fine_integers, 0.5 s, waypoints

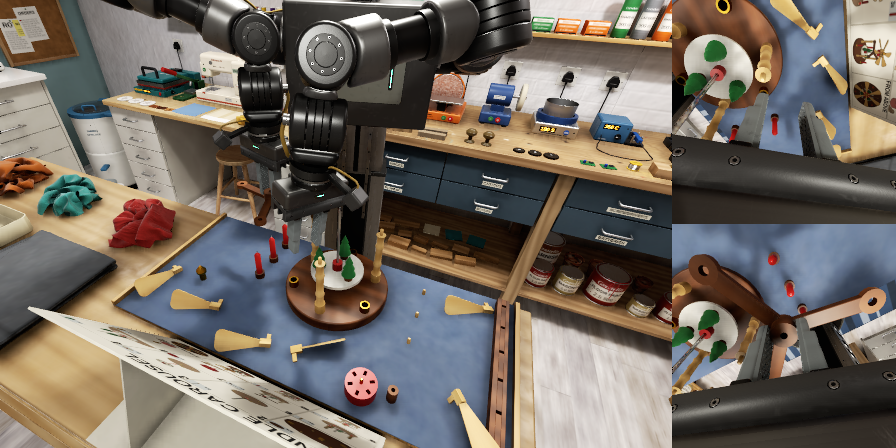R 386 -160 215, 0 0 -100, -57 -82 0, 27. L 546 -54 219, 0 -11 -99, 67 -74 8, 34. Camera 990 40 587, -80 -8 -59, -12 99 3
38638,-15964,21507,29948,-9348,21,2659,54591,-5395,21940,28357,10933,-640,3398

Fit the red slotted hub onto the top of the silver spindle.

43428,-4581,27412,28330,-13658,28,1559,63175,885,19666,22659,18998,-1873,6998
